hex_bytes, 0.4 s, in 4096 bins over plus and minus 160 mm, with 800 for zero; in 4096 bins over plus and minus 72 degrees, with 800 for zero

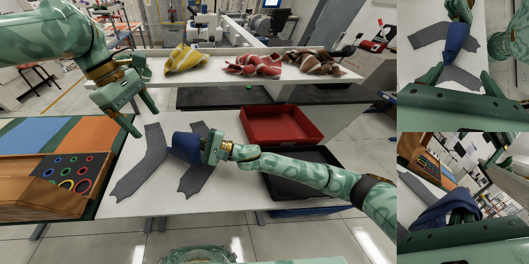R -42 354 285, -94 0 33, 18 -85 50, 5. L -144 250 266, 36 93 -10, -26 0 -97, 86. Base. Head -3 48. Camera 503, 0 74 67, 100 0 0

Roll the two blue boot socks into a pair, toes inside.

7E47348BC865762841FF2800800800800800800379800800800800800
